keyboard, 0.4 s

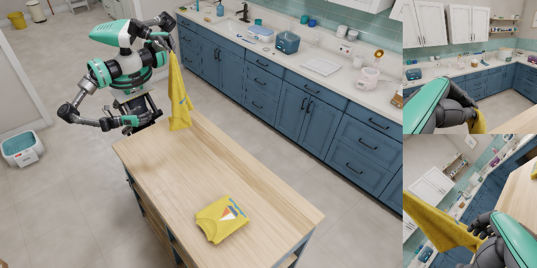R -358 930 1174, 55 5 84, 84 0 -55, 60, tips 15 9 124, 21 85 126, 4 84 125, -13 85 122, -27 87 109. L -178 648 1282, 47 75 -47, -85 24 -46, 0, tips 16 -44 125, 22 -55 127, 4 -46 125, -12 -47 122, -28 -49 110. Base. Camera 1200, -3 69 72, 100 5 0

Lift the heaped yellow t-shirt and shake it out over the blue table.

R> d1 f2 w8 i1 q1 l1 L> d2 f1 w7 k1 q5 j2
